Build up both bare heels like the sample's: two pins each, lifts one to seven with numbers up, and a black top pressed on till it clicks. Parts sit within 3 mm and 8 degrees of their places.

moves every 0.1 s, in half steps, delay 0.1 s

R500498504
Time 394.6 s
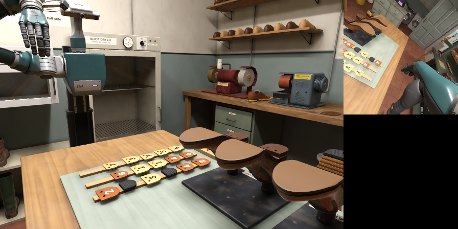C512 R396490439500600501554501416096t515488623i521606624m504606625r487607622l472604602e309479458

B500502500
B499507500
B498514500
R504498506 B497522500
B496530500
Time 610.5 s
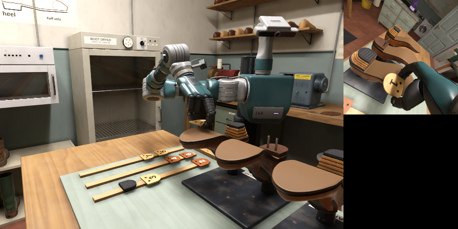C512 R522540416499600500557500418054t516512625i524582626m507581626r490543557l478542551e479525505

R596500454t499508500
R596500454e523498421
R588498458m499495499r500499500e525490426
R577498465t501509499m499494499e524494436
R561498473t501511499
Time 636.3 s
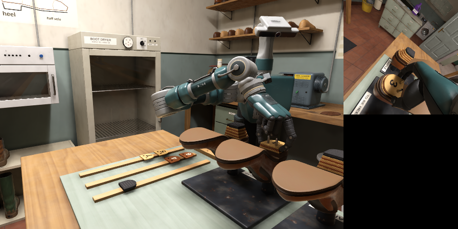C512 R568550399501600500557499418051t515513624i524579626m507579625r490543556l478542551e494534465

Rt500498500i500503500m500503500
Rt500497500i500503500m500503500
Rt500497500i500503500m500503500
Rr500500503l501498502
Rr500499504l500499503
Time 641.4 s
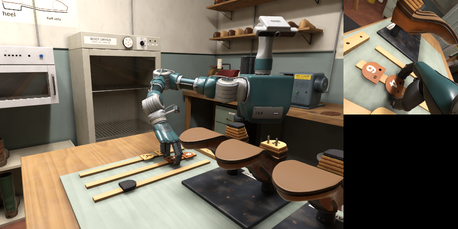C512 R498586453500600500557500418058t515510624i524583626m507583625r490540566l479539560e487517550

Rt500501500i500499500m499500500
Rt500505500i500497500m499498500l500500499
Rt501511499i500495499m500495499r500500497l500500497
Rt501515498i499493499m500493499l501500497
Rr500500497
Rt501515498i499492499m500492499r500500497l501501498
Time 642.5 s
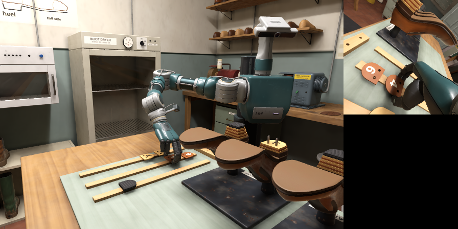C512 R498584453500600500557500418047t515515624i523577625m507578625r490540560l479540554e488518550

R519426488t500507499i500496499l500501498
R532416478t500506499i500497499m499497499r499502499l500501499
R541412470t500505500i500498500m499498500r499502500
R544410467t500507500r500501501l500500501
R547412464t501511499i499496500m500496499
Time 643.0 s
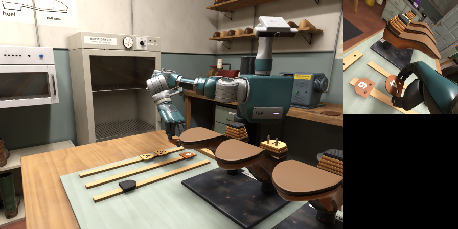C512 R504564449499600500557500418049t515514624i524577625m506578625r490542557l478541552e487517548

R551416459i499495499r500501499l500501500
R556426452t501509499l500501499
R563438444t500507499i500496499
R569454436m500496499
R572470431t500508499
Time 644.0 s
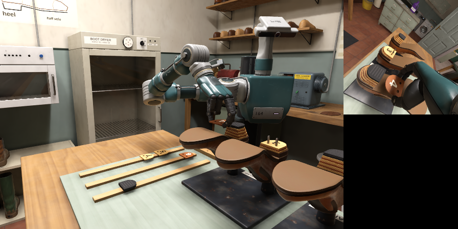C512 R536540417499600500556501417048t515515624i524578626m506578625r490543557l478542552e481528495

R565498439t500508499i499496499m500496499
R555498450t500507499m500497499l501500501
R542498462t500506499r500500501l501499501
R526500476t500508499i500496500
Rt501512499i500495500m500495499
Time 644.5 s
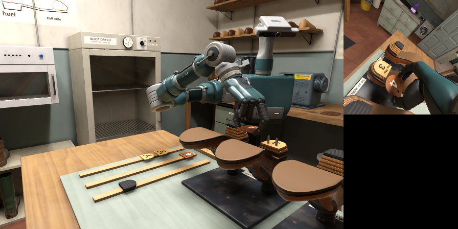C512 R551540402499600500556500417048t515514624i523577625m506578625r490543556l478542551e489530473

Rt501514498i500494499m500494499
R501498503r500500499l500501499
Rt501512499
R510500502t501510499i499494500
R525500501m500495499
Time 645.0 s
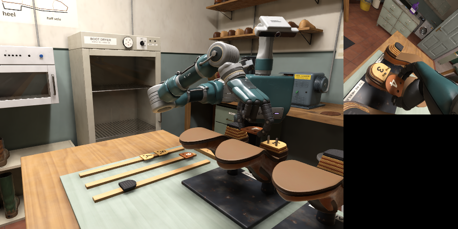C512 R553540400500600500556500417047t515515624i524578625m506578625r490543557l478542551e490530471

R542502501i499495500
R555504501t500509499
R555504501t500508499i500496499m500496499
R549504501
R534504500t500507499l500499501
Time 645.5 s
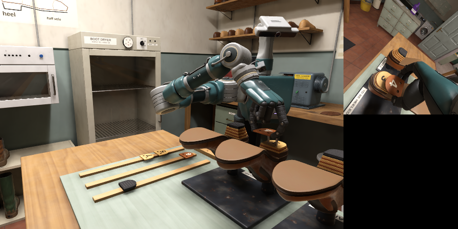C512 R563541399499600500556500417048t515515624i523577626m506578625r490543556l478542551e494530465

R523504502501498498500t500509499
R512506502t500510499
R506508502500500500500t501512499i500495500m500495499l501500500
R503508503
R501508503l500501499
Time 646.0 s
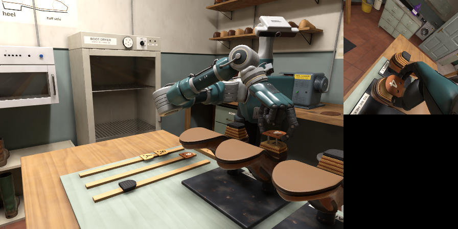C512 R568543399500600500557500418048t515515624i524577625m506578625r490543556l478541552e496531462

R502508501t500511499
Rt500509499i499495499m499496499
Rt500508499i499496499
Rl501500501
hold
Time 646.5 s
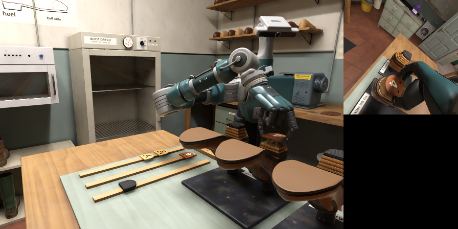C512 R568545399500600500557500418048t515515624i524577625m506578625r490543556l478542551e495532463

Rt501511499i500495500
Rt501512499m500495500
R500498504l500500499
Rm500495499
Rt500509499
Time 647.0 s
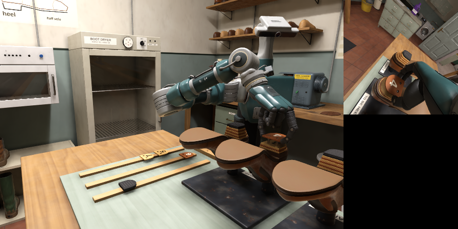C512 R568544399500600500557500418048t515515624i524578626m506578626r490543556l478542551e495532463

Rt500507500i499496500m500496499
Rt500506499m500497499r500500501l500499501
R503502503t500505499i500497499r500500502l501499502
R503510503r500499502
R501518503t500507499r500499502l501499502
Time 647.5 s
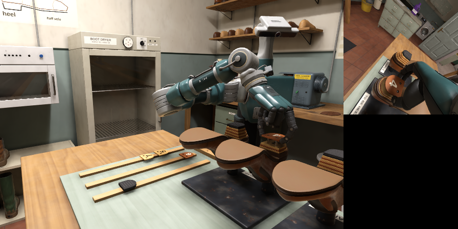C512 R568545399500600500557500418048t515514624i523577626m506578625r490542557l478541552e495532463

R501518503t501512499i499495500m500496499r499500500
R503514503t501515499i499494500m500494499r499501499l500501499
R503508503t501515498i499493499r500501498l500501498
Rt501513498m500493499r500501498
R502500501t500508499i500495499m500495499r500501498l500501498
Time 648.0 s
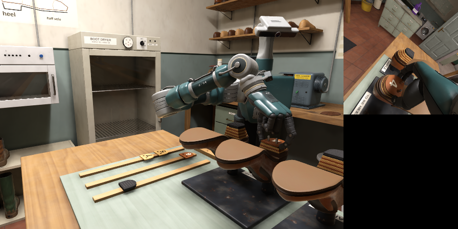C512 R568549400500600500557500418047t515515624i523578626m506578625r490542558l478541552e494534464

Rt500504500i500497500m500497500r500500499l500501500
Rt500506500r500499501l500499501
Rt500509499i500496500m500496499
Rt500505500i500498500m500498500l501500500
Rt500500499i500500499m500500499r500501499l500501499
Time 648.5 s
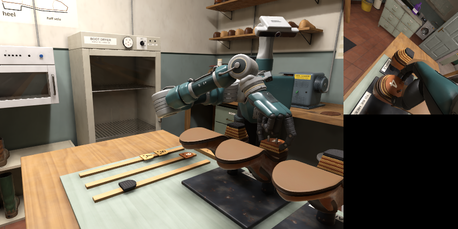C512 R568549400500600500557500418048t515514625i524578626m506578625r490542557l478541552e494534464

Rt500499500i500501500m500501500
Rt500498500i500502500m500502500
Rt500498500i500503500m500502500
Rt500497500i500503500m500503500
Ri500503500m500504500r500499502l501498502
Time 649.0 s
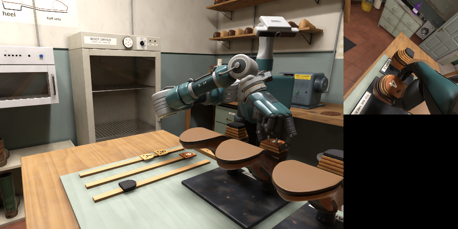C512 R568549400500600500557500418054t515512624i524580625m506580625r490543556l478542551e494534464

Rt500499500m500503500r500500504l500499502
Rr500499504l501498505
Ri500501500r500497504l500500504
R500490500r500497504l500499503
R492472497r500498503l500500502
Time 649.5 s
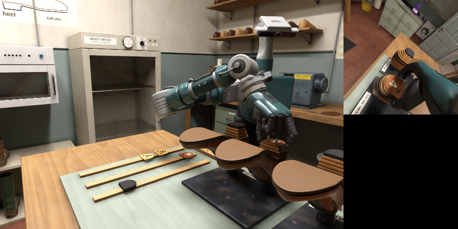C512 R568549400500600500557500418058t515510624i524583625m506583625r490540562l478540556e494534464

R478458502r500500502
R458452516r500500502l501500502
R441464538
R431482560r500501501e453490581
R426498573r500501501l500500501e449488603
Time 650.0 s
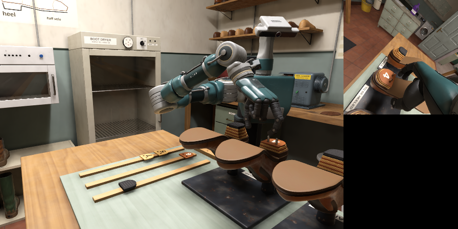C512 R557539404500600500557500418058t515510624i524583625m506583625r490539565l479539559e491531469

R425500577
R425502577
R425502575
R425502575
R425502575
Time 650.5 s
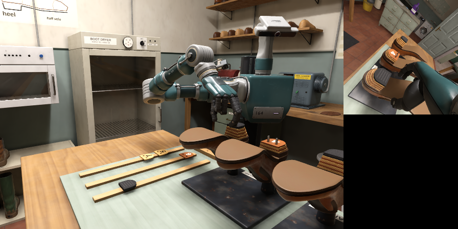C512 R537540424500600500557500418058t515510624i524583625m506583625r490540566l478540559e480527499

R425508575e504468638
R425516575e516472636
R427526571e525478629
R428536567e532480614
R429546565e536488599
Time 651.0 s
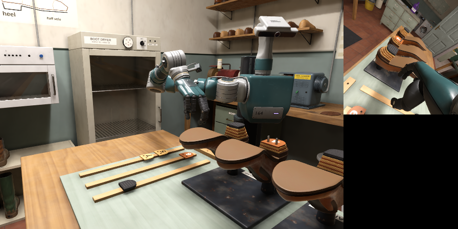C512 R517544444500600500557500418058t515510624i524583625m506583625r490540566l478540559e482519534

R430554562499500502500e537494584
R434558559e535504573
R436560557
R436562557
R436564557
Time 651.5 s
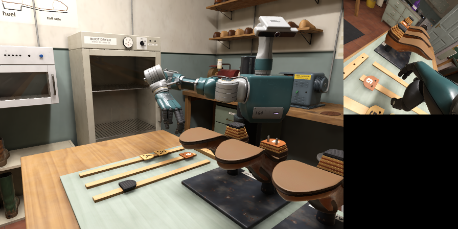C512 R498559460500600499557499418058t515510624i524583625m506583625r490540566l478540559e491518557

R445566550
R459568536501500503500
R475564521
R490554509
R499536502
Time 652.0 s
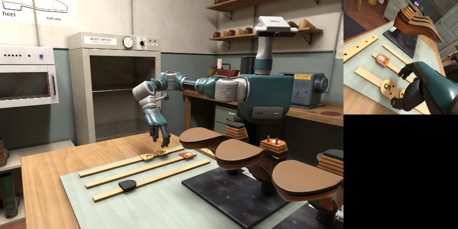C512 R487576470500600499557499418058t515510624i524583625m506583625r490540566l478540559e496521565

R503516499
hold
hold
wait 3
R501500496
hold
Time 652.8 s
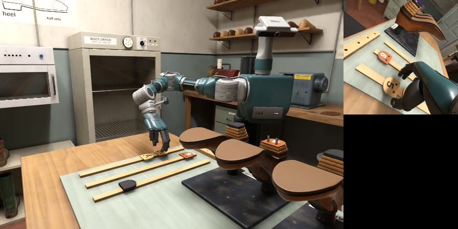C512 R487580470500600499557500418058t515510624i524583625m506583625r490540566l478540559e496521564

hold
hold
R503516499
R504530500
R503530499
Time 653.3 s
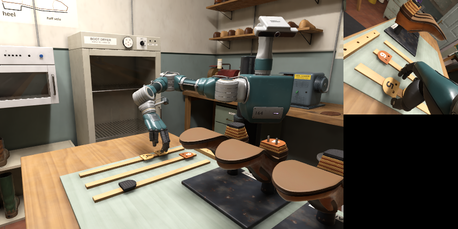C512 R487581470500600500557500418058t515510624i524583625m506583625r490540566l478540559e496522564

R503520499
R503510499
hold
hold
hold
Rt500505500i500495500m500495500
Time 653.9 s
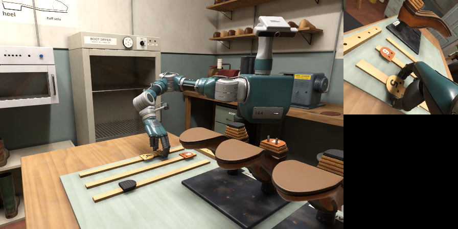C512 R487586470500600499557500418058t515510624i524583625m506583625r490540566l478540559e495522563

hold
Rt500505500i500495500m500495500
Rt500501500i500499500m500499500
Rt500505500i499497500m500498500r500500499
Rt501511499i499495500m500495499r500500497l500500498
Rt501514498i499493499m500493498l501500497
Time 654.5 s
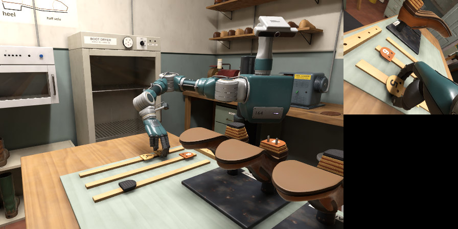C512 R487586470500600499557500418048t515515624i524578625m506578625r490540565l478540559e495522563

Rr500500497
Rt501514498i500491499m500492499r500500497l501501498
Ri500492499r500500497l500500498
R503490499m500493499r500500497l500500498
R503476499t500512498i499494499m500494498r500500497l500500498
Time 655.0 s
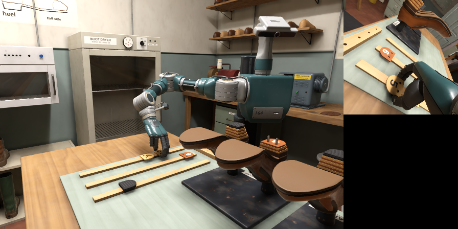C512 R487586470500600499557500418045t515516624i524577625m506577625r490540561l479540555e495522563

R506456496t500510499i499495500m500495499l500501498
R512440490t500508499i500496499m500496499r500501498l500501498
R525432477t500507499m500497499l500501498
R542430460t500506499i500497499r499502499
R554428447t501507499
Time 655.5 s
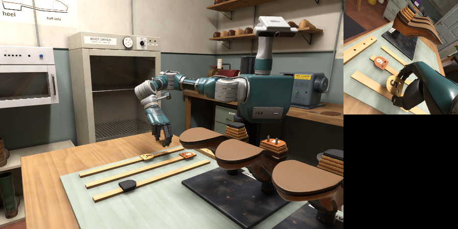C512 R490572466499600499557500418046t515516624i524576625m507577625r491541557l478541552e495520563

R559430443501500498500t501511499i499496500m499496499e472498455
R560430441t501514498i499494500m499494499
R560428441t501515498i499493499r500501499
R562430442m500493499
R563436440t501512498m500494499
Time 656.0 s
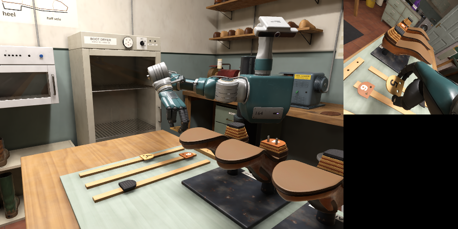C512 R505553451500600500557500418045t515516624i524577625m506577625r490542557l478541552e488518551

R565442434t501511499i500494500l500501499
R568452431i500495500m500495499
R571464428t500510499
R575476425t500509499m500496499
R575486423t500507499i500496499m500497499l501499501
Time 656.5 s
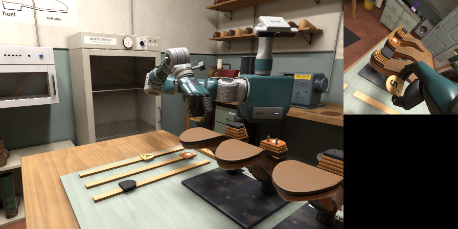C512 R523541433499600500557500418046t515516624i524577626m506577625r490543556l478542551e480521525

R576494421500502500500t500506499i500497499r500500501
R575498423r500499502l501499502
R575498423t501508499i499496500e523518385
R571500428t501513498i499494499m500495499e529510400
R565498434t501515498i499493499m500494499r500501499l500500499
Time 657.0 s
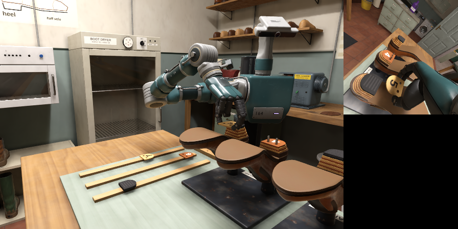C512 R542540411499600500556501417046t515516624i524577625m506577625r490542558l479541553e482529489

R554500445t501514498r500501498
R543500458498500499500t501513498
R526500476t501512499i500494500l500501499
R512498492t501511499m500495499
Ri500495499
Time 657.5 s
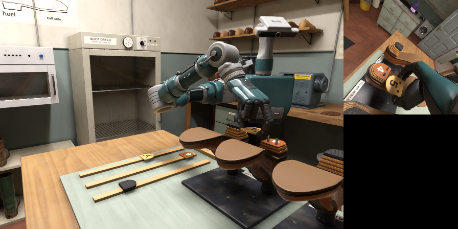C512 R553540400500600500556500417046t515516624i524577625m506577625r490543557l478542551e490530471

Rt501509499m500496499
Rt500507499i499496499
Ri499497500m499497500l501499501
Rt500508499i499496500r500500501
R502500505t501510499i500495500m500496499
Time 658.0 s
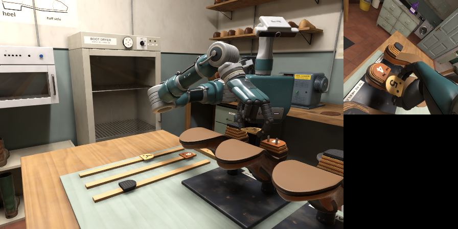C512 R553540400500600500556500417046t515516624i524577625m506577625r490543556l478541551e490530471

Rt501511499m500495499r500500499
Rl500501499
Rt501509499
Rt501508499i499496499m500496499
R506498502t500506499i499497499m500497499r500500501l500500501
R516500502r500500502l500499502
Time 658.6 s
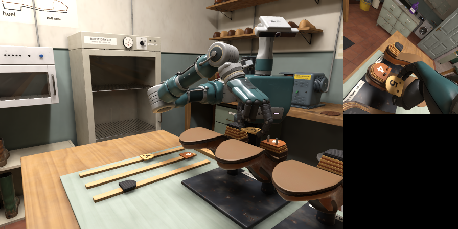C512 R553540400500600500556500417046t515516624i524577626m506577625r490543556l478542551e490530472

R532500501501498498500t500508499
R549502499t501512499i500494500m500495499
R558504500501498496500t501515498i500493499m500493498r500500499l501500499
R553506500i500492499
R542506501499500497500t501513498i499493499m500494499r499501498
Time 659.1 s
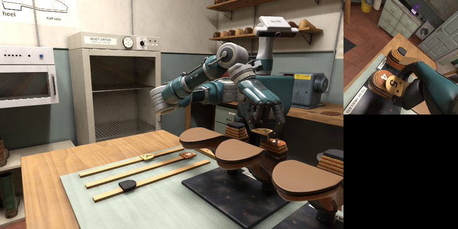C512 R562541400501600501557500418046t515516624i524577625m506577625r490543558l478541553e493531466

R527504502499500497500t501511498i499494499l500501499
R516504502t501510499i499495500m500495500
R508506503t501509499m500496499
R504510501
R501510503t500508499i500496499
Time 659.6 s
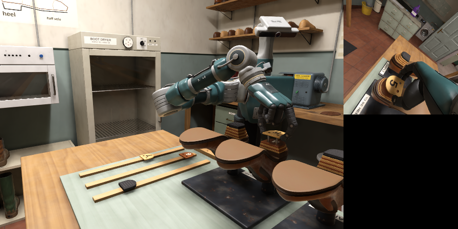C512 R568543399503600500557498418046t515516624i524577626m506577626r489543556l478542551e495532463

R501510503t500507499m499497499r500499501l500499501
Rt500506500
Rt500508500r500499502l501499502
Rt501512499i500495500m500495500r500500501l501500500
Rt501513498m500495499r500501499
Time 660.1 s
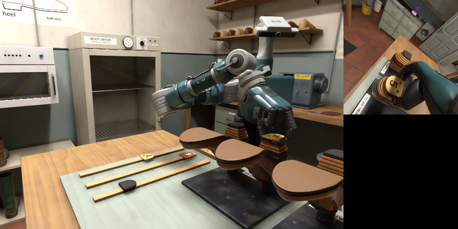C512 R568545399503600500557498418046t515515624i524576625m506577625r490542557l478541552e495533464

R504500501t501511498
R504506501t500508499i499495499m500496499
R503512503500502500500t500506499i499496499m500497499
R501514503t500505499r500499501l500500501
R501512503t500507500r500499502
